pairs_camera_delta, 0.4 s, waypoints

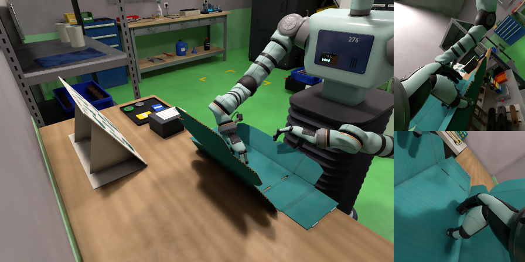R 142 114 843, 5 87 49, 40 43 -81, 45, tips 11 10 104, 17 68 106, 3 68 106. L 301 43 856, -54 53 65, 72 70 3, 49, tips 13 -6 105, 18 -68 105, 4 -68 105. Base. Camera 1355, -4 -85 -52

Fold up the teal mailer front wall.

R: position x=+0 y=+10 z=+7 rotation rx=-0.7 ry=+0.5 rz=-0.6 grip=-3 thumb thumb_x=+4 thumb_y=+2 thumb_z=+1 index index_x=+0 index_y=+0 index_z=+0 middle middle_x=+0 middle_y=+0 middle_z=+0 | L: position x=-60 y=+11 z=-32 rotation rx=-6.1 ry=+6.5 rz=-10.1 grip=-17 thumb thumb_x=-3 thumb_y=-9 thumb_z=-1 index index_x=+0 index_y=+0 index_z=+0 | base forward=+0 left=+0 turn_left=+0.0
